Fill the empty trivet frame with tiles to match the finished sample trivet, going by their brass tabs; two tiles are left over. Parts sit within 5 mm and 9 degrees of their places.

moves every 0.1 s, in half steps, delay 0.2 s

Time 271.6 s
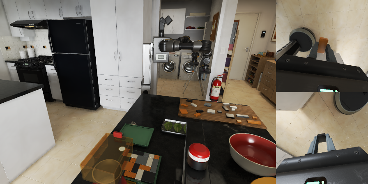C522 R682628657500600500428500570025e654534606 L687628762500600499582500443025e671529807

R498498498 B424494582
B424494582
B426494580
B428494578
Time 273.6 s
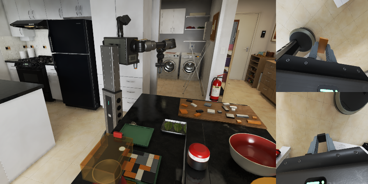C522 R573628736500600500401500487025e594534684 L494628805500600500595500530025e444529819

R502502502 L502502502 B496499498
B491499490
B482500480
B472500466
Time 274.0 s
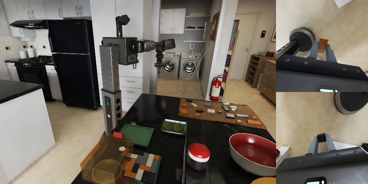C522 R572629733500600500401500487025e591534681 L493629803500600499595500530025e440529815

R494494489502502500500 B464501453
L498492490 B457502441
R501498492 B450504432
L504500497 B443505426
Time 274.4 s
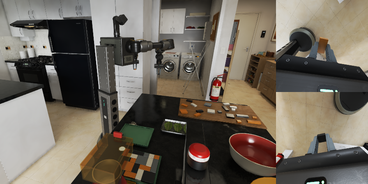C522 R567628715500600500400500495025e585534666 L494629790500600499597500522025e442530808

R500500498 L500500498 B438505423
B433506421
B429507416
B428507415
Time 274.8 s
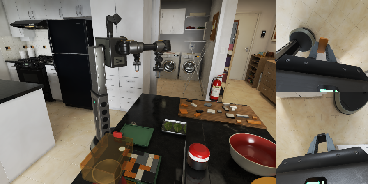C522 R555629666500600500402500518025e557535610 L501629756500600500600500500025e454530784

B427507417
B426508417
B427507419
B430507425
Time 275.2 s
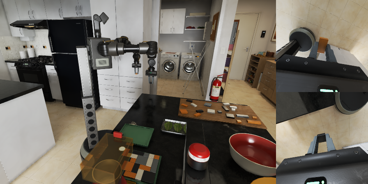C522 R532628624500600500408500539025e528535575 L498628723500600500598500478025e459530764

B433506429
B437506433
B443505440
B449504447
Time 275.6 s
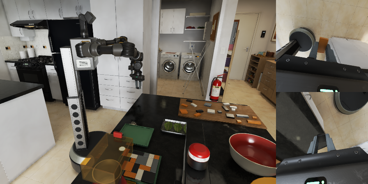C522 R497628586500600500419500559025e482535538 L487628690500600500590500456025e459530738

B457503456
L503502504 B464503464
R505500503 B473502473
L503502504 B481502483
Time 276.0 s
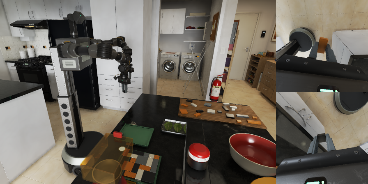C522 R468628565500600500430500571025e443535519 L475628669500600500582500443025e454530720

R507502505 L503502506 B490502493
R505502505 B499502496
B510502489
B520501474
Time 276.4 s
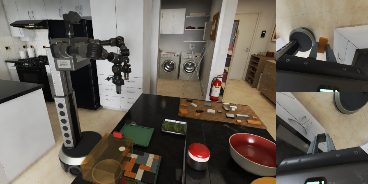C522 R458628560500600500433500574025e427535514 L469628664500600500579500439025e451529714

L505502495 B531500457
R505504491 B540499443
R502504489 L504500489 B548498434
L505502493 B554497426
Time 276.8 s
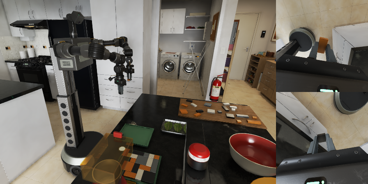C522 R465628550500600500439501579025e431534506 L484628653500600499574499433025e469530704

R500500498 B561495420
R500500498 B565494417
B566494417
L499500494 B567494418
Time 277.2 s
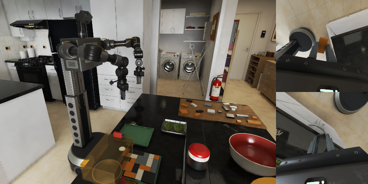C522 R470628524500600500453500589025e429535490 L507628623500600499562500421025e496530680

B566493420
B562494425
B557494434
L497496505 B551495442
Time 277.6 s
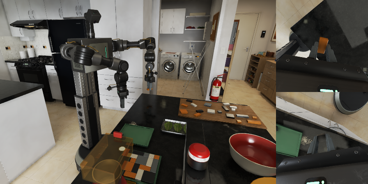C522 R470629490500600500475500597025e423535467 L529629577499600500542500409025e531530636

B543496454
R499496504 L497496507 B534497465
B524497477
R499496506 B513498488
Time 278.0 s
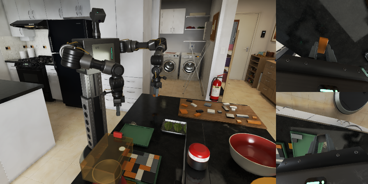C522 R466629466500600500491500600025e414535450 L538629542500600500527500404025e551530598

R499496508 L497496509
hold
L499498506
hold
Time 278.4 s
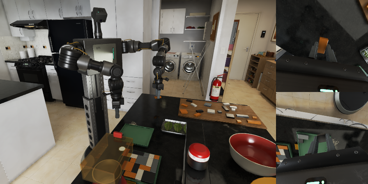C522 R466628462500600500494500600025e413535445 L540628536500600500524500403025e556530587

hold
hold
hold
hold
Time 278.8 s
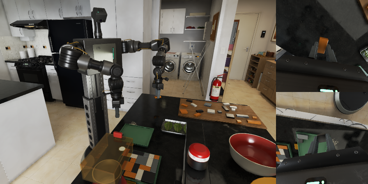C522 R465629461500600500494500600025e412535445 L540629536500600500524500403025e556530587

hold
hold
R527520465500524500500 B500500500
R551540437500546500500
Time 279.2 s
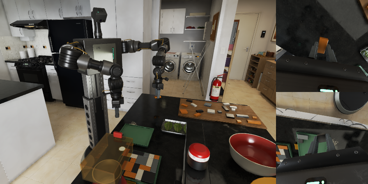C522 R465628462500600500494500600025e412535445 L539628536500600500524500403025e556530587

R556556432500556500500
R543558449500548500500
R522538472498530498500
R506514489
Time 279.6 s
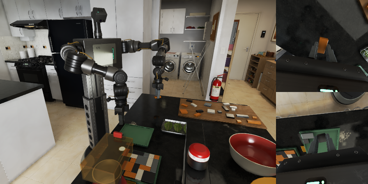C522 R475638450499600501527499596025e420543449 L540629536500600500524500403025e556530587

R500500500
hold
hold
R502516500
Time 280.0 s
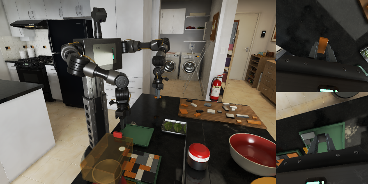C522 R476640449500600500532500595025e421544449 L539628536500600500524500403025e556530587

R500532502500502502500
R498536502
R498528500500500500500
R498520500
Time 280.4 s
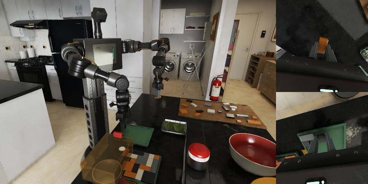C522 R476644449500600500532500595025e421547450 L540629536500600500524500403025e556530587

R498516502
R498510500
R494506501
hold
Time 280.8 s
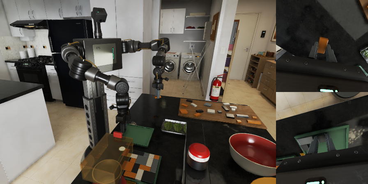C522 R475648449500600500532500595025e422550451 L539628536500600500524500403025e556530587

R496500503
R498500502
R498502502500500500510
R500502500500500500505
hold
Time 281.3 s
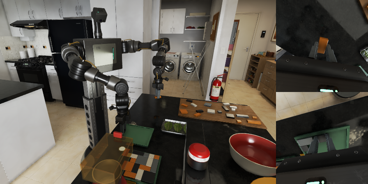C522 R475649449500600500532500595025e421550451 L540628536500600500524500403025e556530587

R500500500
hold
hold
R500498500
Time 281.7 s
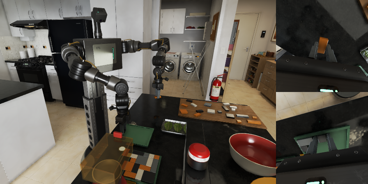C522 R475649449500600500532500595030e421551451 L539628536500600500524500403025e556530587

R500492500490500504500e515484506
R500488500481500507500e522484511
R502486502473500508500e533484517
R500488500473500508500
R499492496481500507500
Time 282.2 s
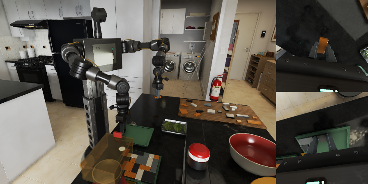C522 R475647449497600492532509594030e425548452 L539628536500600500524500403025e556530587

R495498493
R494500487
R491500481
R493500481
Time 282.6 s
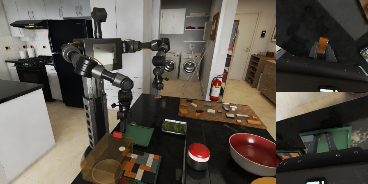C522 R475646448493598481532521593030e428547454 L540629536500600500524500403025e556530587

R496500486
R497500492
R498500498
R500500502
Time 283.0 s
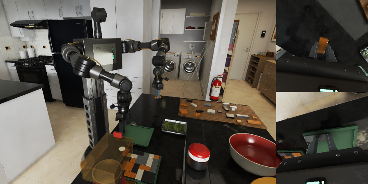C522 R474646445493598481531520593030e427547453 L539628536500600500524500403025e556530587

R503496506
R503488508
R503472506504500499500
R503442508521500493500
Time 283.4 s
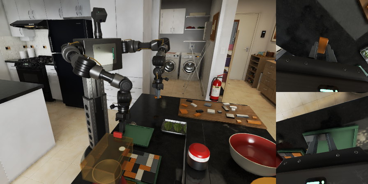C522 R474646446493598481531520593030e427547453 L539628536500600500524500403025e556530587

R504418510538500486500
R499422506533500489500e453454471
R499444504e482458489
R501472504e500472498
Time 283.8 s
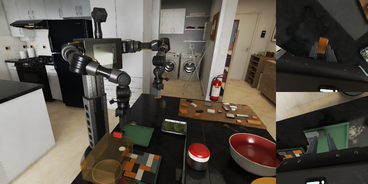C522 R475634447499600497532503595030e419539448 L540629536500600500524500403025e556530587

hold
R500500502
hold
hold
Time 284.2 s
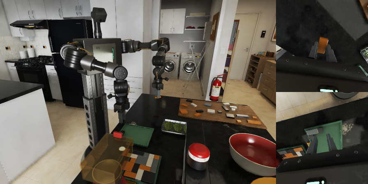C522 R475629448500600500532500595030e419536448 L540629536500600500524500403025e556530587

hold
B499500499
B491500490
B476501473
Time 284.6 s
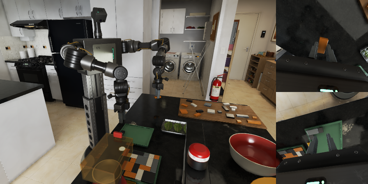C522 R474629447500600500532500595030e418536448 L539628536500600500524500403025e556530587

R494496503 L494496501 B460502453
R483492505 B450503440
L479488507 B447503438
B451503443
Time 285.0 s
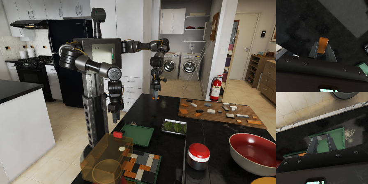C522 R461630449499600501538500592030e403536454 L532630533498600500517501401025e549530584

B462502456
B477501474
L522516488 B496501489
R520514485 B513501487
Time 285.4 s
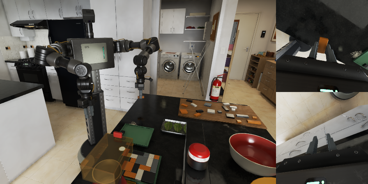C522 R419627461501600499553500585030e367535472 L503626532501600499501499400025e533529577

R506508489 B528500473
B539499457
B549498446
L493500495 B555498439
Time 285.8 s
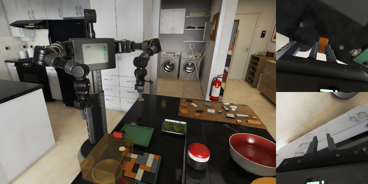C522 R417628455499600500557500582030e362536471 L504629522499600500496500400025e533530566

R499504494 B559497436
R503504495 B557497437
B553498441
B544499452
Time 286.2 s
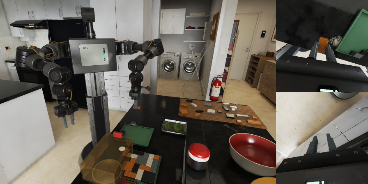C522 R395629430500600500572500569030e343536455 L493629479500600500476500403025e530530511

B533499463
B519500477
R503496508 L503496508
R507494507
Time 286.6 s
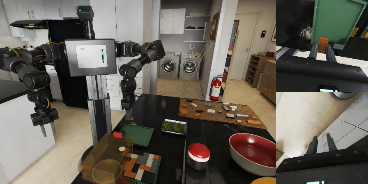C522 R379629417500600501580499560030e334536449 L483629453500600501465500406025e525530487

L506496509
hold
hold
L497502494
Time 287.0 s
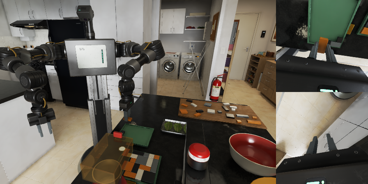C522 R378628417500600500581500559030e333536449 L482628452500600500464500407025e525530484

hold
hold
hold
hold
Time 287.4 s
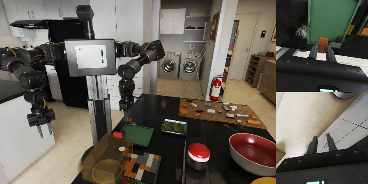C522 R378629416500600500581500559030e333536449 L482629451500600500464500407025e525530484

L507510467500498500500
L514522433
L519534412500496500500
L519542412500494498500
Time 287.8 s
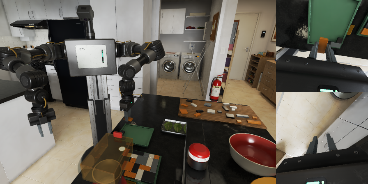C522 R378628417500600500581500559030e333536449 L483629450500600500464500407025e524530484

L516544433
L508538462498496498500
L504522485
L501508496
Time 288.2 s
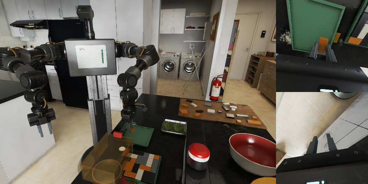C522 R378628416500600500581500559030e333536449 L486637433500600501467501406025e514537478

hold
hold
hold
L500516502
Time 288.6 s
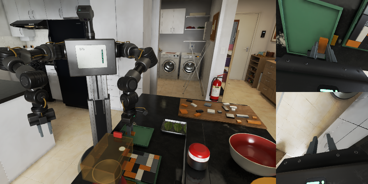C522 R378628416500600500581500559030e333536449 L486640432500600500468500405025e513540478

L500530502
L500534502500502500500
L500526500
L500522502
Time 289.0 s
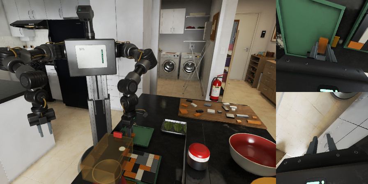C522 R378628416500600500581500559030e333536449 L486644432500600500467500405025e512543478

L498516502
L494510501
L492504501
L494502503
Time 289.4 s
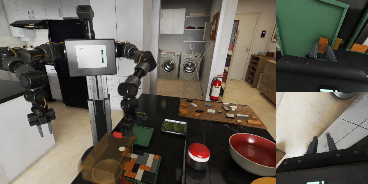C522 R378628416500600500581500559030e333536449 L486648432500600500467500406025e511546477

hold
hold
L500502500500500502510
L500502500500500502505
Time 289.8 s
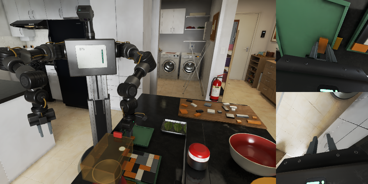C522 R378628416500600500581500559030e333536449 L486648432500600500467500406025e511546477

L500500500500500500500
hold
hold
L502498502496500501500
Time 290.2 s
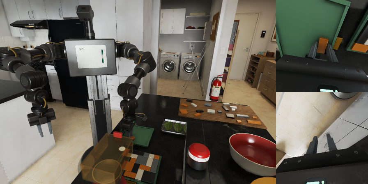C522 R378628416500600500581500559030e333536449 L486649432500600500467500406030e511546477

L502496500490500504500
L502494500486500504500e535488517
L500494500486500504500
L498496498490500504500
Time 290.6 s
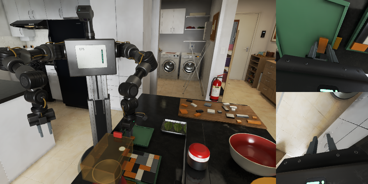C522 R378628416500600500581500559030e333536449 L486648432498600495467494406030e515545479

L497496492
L494498485
L491500481
L491500483
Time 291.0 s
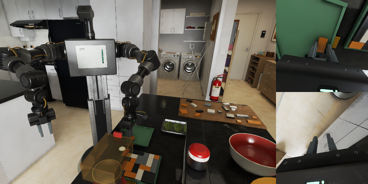C522 R378628416500600500581500559030e333536449 L485647431497599490467490406030e517544480

L494500487
hold
L500500498
hold
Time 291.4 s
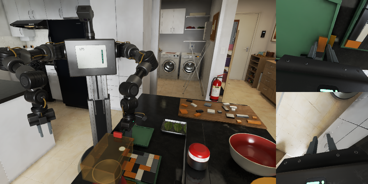C522 R378628416500600500581500559030e333536449 L484647428497600491467490406030e514545479

hold
L502500502
L503498506
L503488506
L503472508
L508440513502496500500
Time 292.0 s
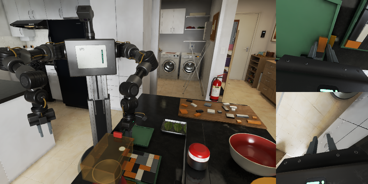C522 R378628416500600500581500559030e333536449 L484647428497599490467490406030e515544479

L518418525504494499534
L538430551504494499500
L559464578504494499500e578462548
L571484590504492499500
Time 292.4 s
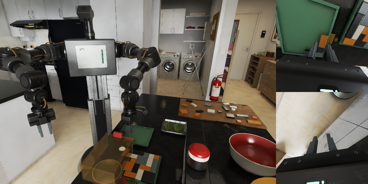C522 R378628416500600500581500559030e333536449 L487635432497600491470491405030e523535483

L577490591504492499500
L579492589506492499500
L579492589506492499500
L580490585504494499500
